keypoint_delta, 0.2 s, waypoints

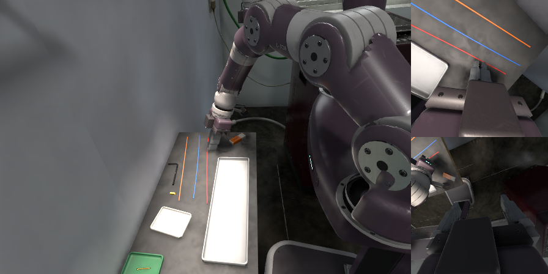R 133 252 828, 0 100 0, 29 0 96, 94. L -35 518 647, -33 94 -9, -28 -1 96, 5. Base. Camera 534, -7 59 80, 99 11 0

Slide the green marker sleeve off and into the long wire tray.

R501500499499500501499499501 L500499500499500505501500496 B501500500
